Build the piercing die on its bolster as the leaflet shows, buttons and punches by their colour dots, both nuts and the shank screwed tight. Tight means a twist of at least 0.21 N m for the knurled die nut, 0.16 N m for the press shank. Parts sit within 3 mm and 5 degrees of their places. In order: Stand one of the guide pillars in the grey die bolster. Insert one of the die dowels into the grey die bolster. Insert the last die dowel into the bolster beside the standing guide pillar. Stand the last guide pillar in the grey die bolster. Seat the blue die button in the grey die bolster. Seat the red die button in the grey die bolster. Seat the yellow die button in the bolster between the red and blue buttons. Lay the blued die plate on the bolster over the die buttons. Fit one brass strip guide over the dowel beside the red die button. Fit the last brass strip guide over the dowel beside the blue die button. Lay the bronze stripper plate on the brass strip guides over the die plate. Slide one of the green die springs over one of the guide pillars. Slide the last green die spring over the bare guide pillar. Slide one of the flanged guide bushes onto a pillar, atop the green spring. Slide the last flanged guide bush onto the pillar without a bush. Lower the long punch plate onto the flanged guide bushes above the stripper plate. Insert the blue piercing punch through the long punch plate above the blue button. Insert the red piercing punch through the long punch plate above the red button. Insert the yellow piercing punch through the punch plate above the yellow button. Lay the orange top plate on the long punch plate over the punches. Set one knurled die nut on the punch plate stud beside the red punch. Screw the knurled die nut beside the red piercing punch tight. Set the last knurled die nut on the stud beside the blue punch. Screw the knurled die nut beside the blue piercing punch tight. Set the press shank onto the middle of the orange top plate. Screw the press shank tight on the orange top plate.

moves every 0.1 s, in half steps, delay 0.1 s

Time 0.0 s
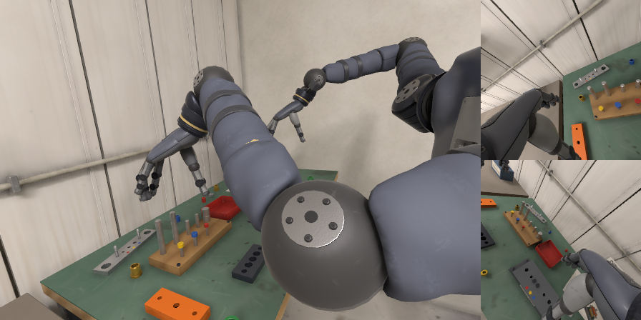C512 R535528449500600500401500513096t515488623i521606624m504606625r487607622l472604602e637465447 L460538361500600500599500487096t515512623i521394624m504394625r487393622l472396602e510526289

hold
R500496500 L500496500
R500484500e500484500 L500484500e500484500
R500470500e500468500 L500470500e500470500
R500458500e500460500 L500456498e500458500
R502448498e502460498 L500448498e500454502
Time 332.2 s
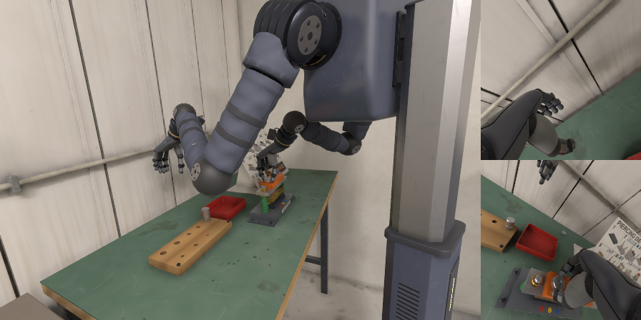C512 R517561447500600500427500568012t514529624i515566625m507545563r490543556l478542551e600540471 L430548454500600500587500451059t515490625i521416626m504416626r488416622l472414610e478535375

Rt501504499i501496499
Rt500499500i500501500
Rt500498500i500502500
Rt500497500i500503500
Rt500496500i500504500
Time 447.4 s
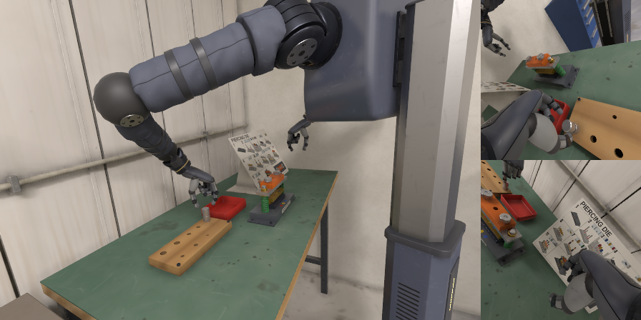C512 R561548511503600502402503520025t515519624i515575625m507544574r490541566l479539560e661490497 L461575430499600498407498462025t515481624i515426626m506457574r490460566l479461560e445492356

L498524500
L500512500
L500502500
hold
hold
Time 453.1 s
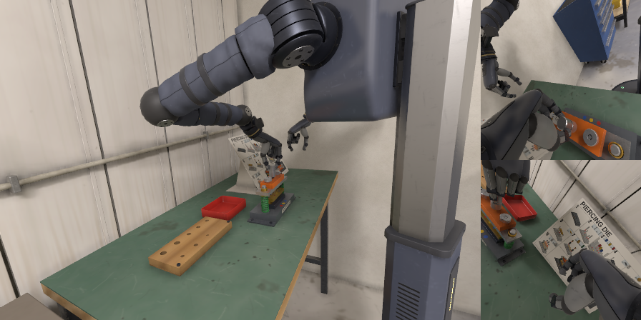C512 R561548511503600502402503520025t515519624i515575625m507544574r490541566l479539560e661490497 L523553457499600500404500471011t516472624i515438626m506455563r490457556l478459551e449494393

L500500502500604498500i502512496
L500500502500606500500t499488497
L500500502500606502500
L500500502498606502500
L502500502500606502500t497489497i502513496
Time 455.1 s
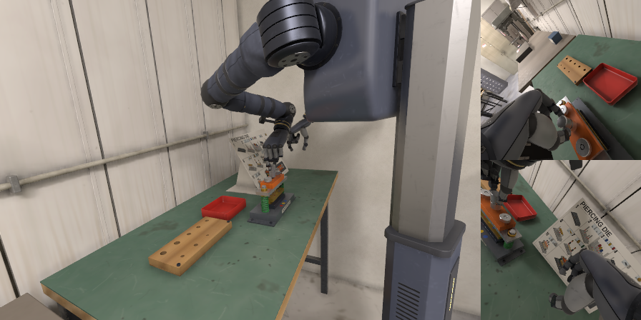C512 R560548511503600502402503520025t515519624i515575625m507544574r490541566l479539560e661490497 L523553457500600499561501579012t516472624i515434626m506455563r490457556l478459551e479485435

Lt500504500i500495499m500501503r500501502l500501502
Lm500501506r500503504l500501503
Li500498500r500502506l501502506
L498500498500474500500m500500506l500500504e499484504
L498500498500432500500i500501500m500500505r500500503l500500502e488472500
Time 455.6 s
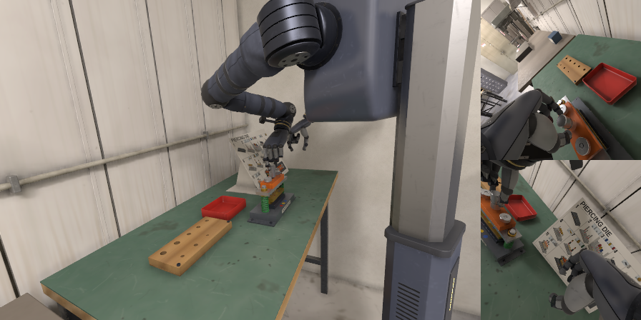C512 R561548511503600502402503520025t515519624i515575625m507544574r490541566l479539560e662490497 L523553457500600500561500579019t515476624i515428625m506456568r490460560l478460554e479485435

L500500500500404500500m500501504r500500502l500500502
L500500502500396500500m500500502r500500502e459508469
L498500500500396498500m500500502r500500502
L496498499500396498500r500500502l501500502e442530443
L498500498500396498500
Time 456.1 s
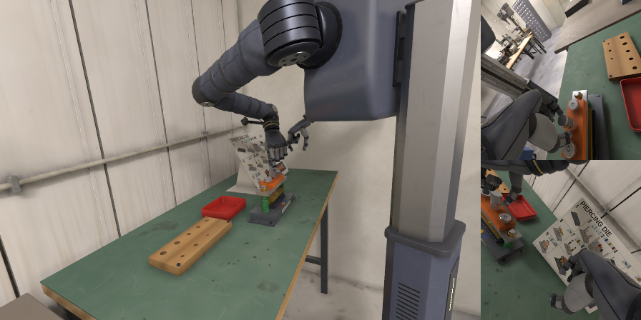C512 R561548511503600502402503520025t515519624i515575625m507544574r490541566l479539560e661490497 L523553458500600500483500599019t515476624i515429625m506457573r490459564l478460558e471484429

L498500498500396500500
L500498498500396500500
R500500500 L500500498500396498500
L500500498500396498500l500501500
L498500500502396498500
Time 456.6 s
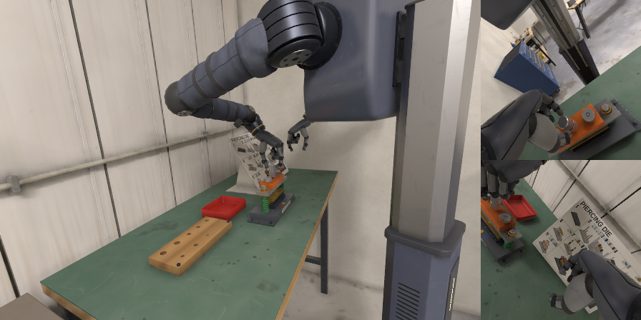C512 R561548511503600502402503520025t515519624i515575625m507544574r490541566l479539560e661490497 L523553457500600500409500541019t515476624i515429625m506457574r490459566l479460559e456489410

L500500498502400500500
L503498496500408498500e473502435
L502498498500420498500e486532438
L502498500502444498500e498544451
L500500500502464500500e505540466
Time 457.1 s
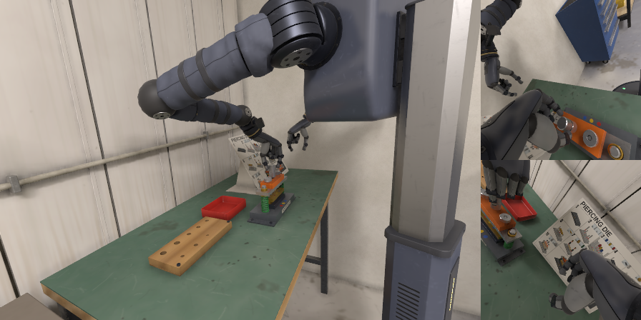C512 R560548511503600502402503520025t515519624i515575625m507544574r490541566l479539560e661490497 L523553457500600500411500455019t515476624i515429625m506457574r490460566l479461559e447491392

L502500500500472500500e518566463
L504500501500474500500e545612450
L502500498502474500500e571636441
L500500498502472502500e589630447
L498500500500472502500t499500500e596610459
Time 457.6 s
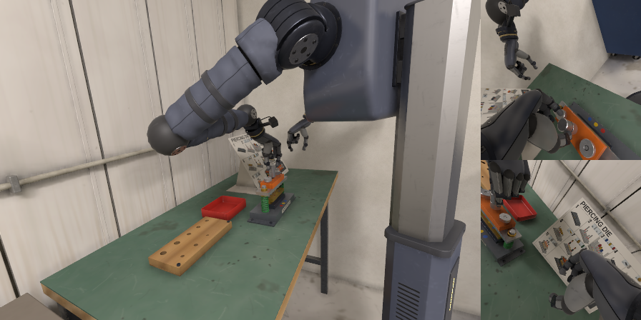C512 R560548511503600502402503520025t515519624i515575625m507544574r490541566l479539560e661490497 L523552458501600500426501433019t515477624i515429625m506457574r490460566l479461559e456514379

L498502500500480502500e571568474
L500502500500492502500
hold
hold
hold
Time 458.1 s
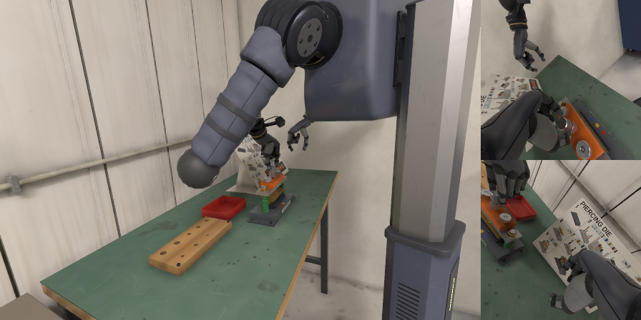C512 R561548511503600502402503520025t515519624i515575625m507544574r490541566l479539560e661490497 L523553457500600500439500421019t515477624i515429625m506457574r490460566l479461559e470529373

hold
hold
L502500498
hold
hold
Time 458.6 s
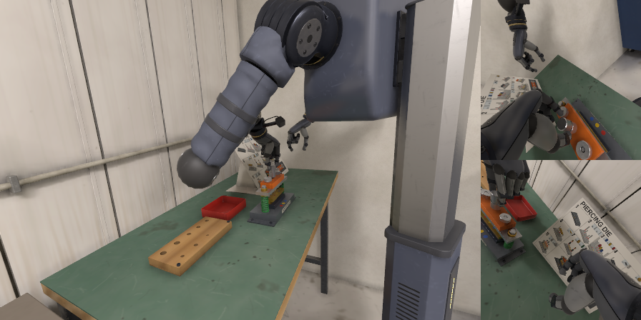C512 R561548511503600502402503520025t515519624i515575625m507544574r490541566l479539560e661490497 L523553457500600501439500421019t515477624i515429625m506457574r490460566l479461559e470529374

L498498498e507506497
L496500497e511510494
Le507508495
L498500500
hold
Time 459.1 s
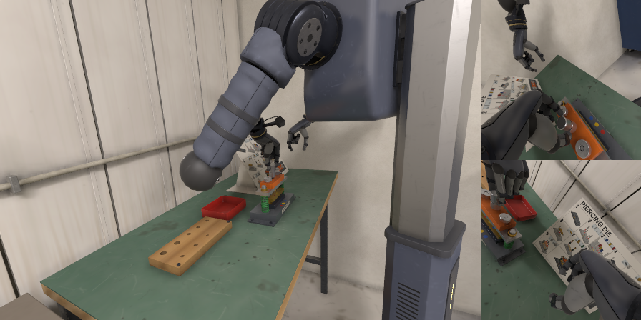C512 R561548511503600502402503520025t515519624i515575625m507544574r490541566l479539560e661490497 L523553457500600501439500421019t515477624i515429625m506457574r490460566l479461559e472531373

hold
hold
hold
L498500500
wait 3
Lt500496500i500505500
hold
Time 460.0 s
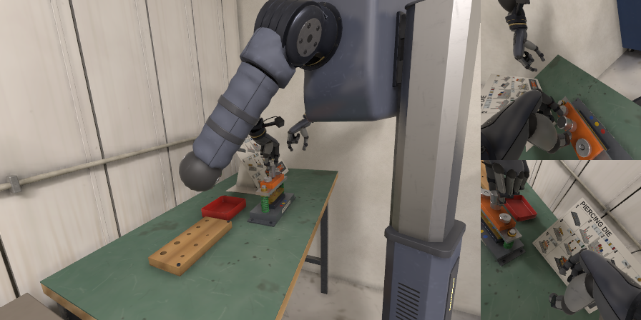C512 R560548511503600502402503520025t515519624i515575625m507544574r490541566l479539560e661490497 L522553457500600501439500421019t515477624i515429625m506457574r490460566l479461559e472531373

Lt500496500i500505500
Lt500496500i500505500
Li500505500
L500500500t500497500i500501500
Lt501498500i501504499
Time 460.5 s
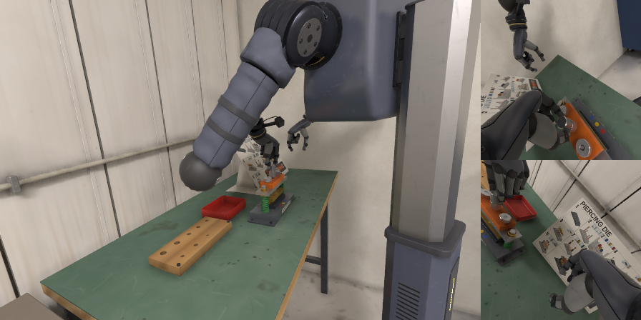C512 R561548511503600502402503520025t515519624i515575625m507544574r490541566l479539560e661490497 L522553457500600501439500421011t515472624i515435626m506456574r490460566l479461559e472531373

Lt501494499i501508498m500500498r500500499l500499499
Lt501490497i502512496m500500497r500500497l501500497
L500500500t501490497m500500497
L500500500500522500500t501489497i502513497m500500497r500500497l501499497e507504508
L500500498500564500500m500500497r500500497l501500497e497492532
L500500500500594500500m500500497l500500498
L500500500500604500500m500500497r500500497l500500498
L498500500498604500500
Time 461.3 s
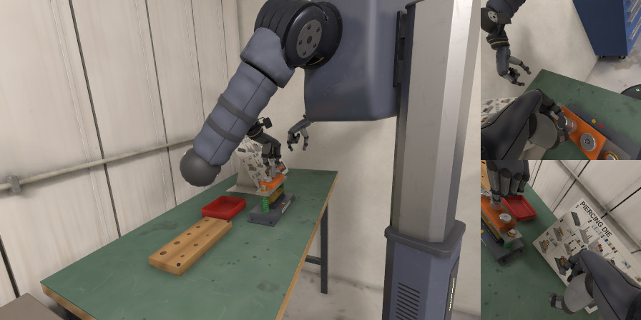C512 R561548511503600502402503520025t515519624i515575625m507544574r490541566l479539560e661490497 L522553457500600501417500444010t515471624i515436626m507456569r490460561l479461555e470529379

L498500500498604500500m500500497r500499497l500499498
L498500500500604500500
L500500500500604500500m500500497l500499498e501446592
L500500500500604500500r499499498e490418596
L500500500500604500500e490398598
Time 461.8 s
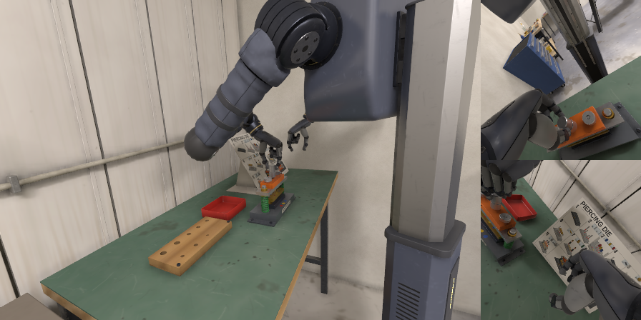C512 R561548511503600502402503520025t515519624i515575625m507544574r490541566l479539560e661490497 L523553457500600500412500547010t515471624i515437626m507456565r490459557l479460552e469517403

L500500500500604500500t500488497m500499499r499499499l500499499e504390597
L500500500500602500500e520388592
L498502500500602500500e532396580
L498502500500604500500e540418563
L498500500500604500500e546438553
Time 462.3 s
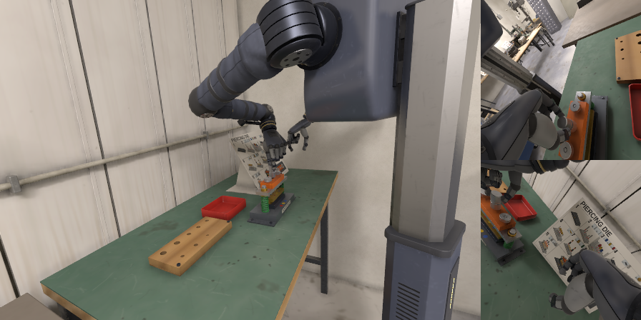C512 R561548511503600502402503520025t515519624i515575625m507544574r490541566l479539560e661490497 L523553457500600500480500598010t515471624i515436626m507455563r490458556l478458551e471489428

L498502500500604500500e535478530
L500502500500580500500e520512510
L500500500500538500500
hold
hold
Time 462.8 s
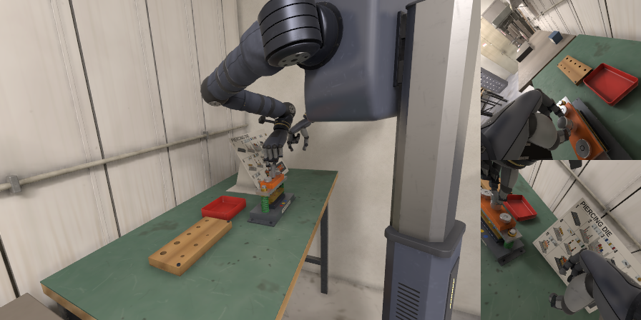C512 R561548511503600502402503520025t515519624i515575625m507544574r490541566l479539560e661490497 L522553457500600499561501579010t515471624i515437626m507455563r490458556l478458551e478483435

hold
Lt501494499i501506499
Lt501500500i500501500
Lt500502500i500499500
Lt500503500i500497500
Lt500503500i500496500
Lt500505500i500493500m500500502r500501502l500501501
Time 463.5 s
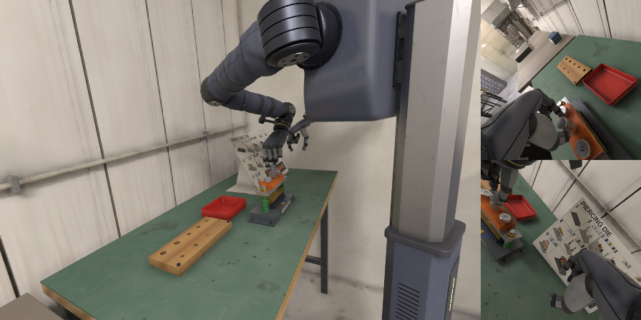C512 R560548511503600502402503520025t515519624i515575625m507544574r490541566l479539560e661490497 L522553457500600500561500579015t515474624i515434626m507455563r490458556l478458551e478483435

Lt500503500i500495499m500501506r501503503l501503503
Li500498499r500501506l501502505
Lm499500506r500500504
Lm499500506r500501503l500500502
L500500498500478500500r500500502l500500503e500492502
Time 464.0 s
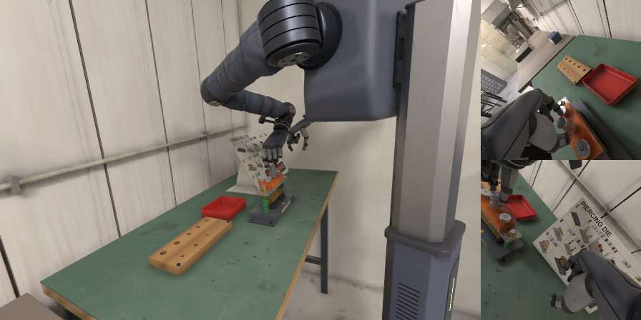C512 R561548511503600502402503520025t515519624i515575625m507544574r490541566l479539560e661490497 L522553457500600500561500579020t515477624i515429625m507456569r490460561l479461555e478483435

L500500498500436500500m500500502r500500502e490472500
L500500502500406500500m500500501r500500502l500500503
L500500502500396498500r500500502e458506469
L498500500500394498500r500500502
L496498499500394500500l501500501e444530445
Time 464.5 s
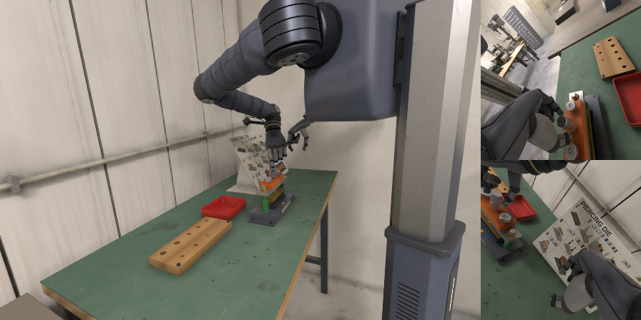C512 R561548511503600502402503520025t515519624i515575625m507544574r490541566l479539560e661490497 L523553457500600500495500600020t515478624i515429625m506457574r490460565l478461559e474481432

L498500498500396498500
L500500498500396498500
L500500498500396500500
L500500498500396500500
L498500500502396498500
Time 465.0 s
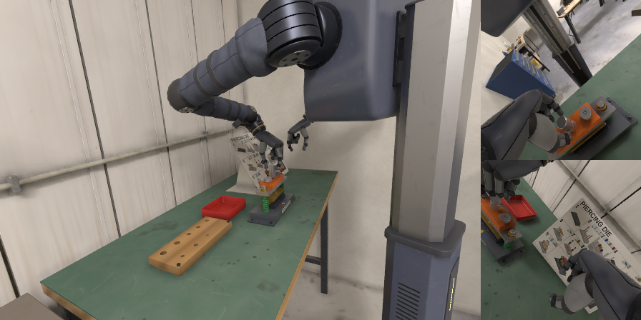C512 R560548511503600502402503520025t515519624i515575625m507544574r490541566l479539560e661490497 L522553457500600500419500559020t515478624i515429625m506457574r490460566l479461560e458486415

L498500500502396498500
L500500498500402498500
L503498496500410498500
L502498498502420498500e483518443
L502498500502442498500e494538452
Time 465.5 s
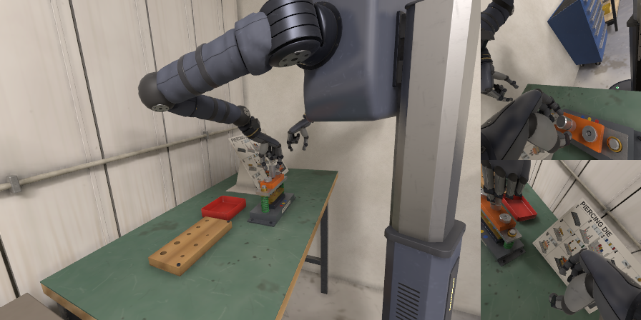C512 R560548511503600502402503520025t515519624i515575625m507544574r490541566l479539560e661490497 L522553457500600500404500470020t515478624i515429625m506457574r490460566l479461560e447485396

L500500500500464500500e501536467
L502500500500476500500e505534477
L506500501502478500500e520576463
L504498501502478500500e542618447
L498500498500478500500e563630444
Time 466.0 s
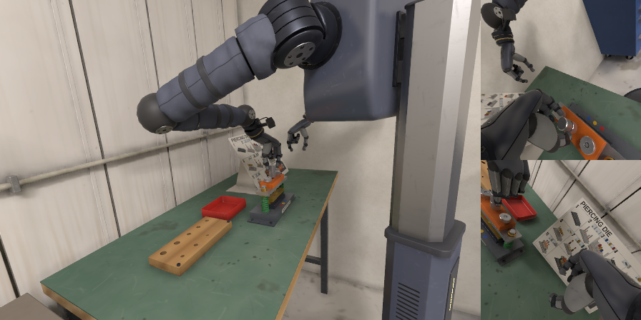C512 R560548511503600502402503520025t515519624i515575625m507544574r490541566l479539560e661490497 L523553457500600501423501436020t515478624i515429625m506457574r490460566l479461560e448498386

L498500498500478500500e573616452
L498502500500478502500e580600461
L500502500500478502500e580584470
L500502500500484502500e555552481
hold
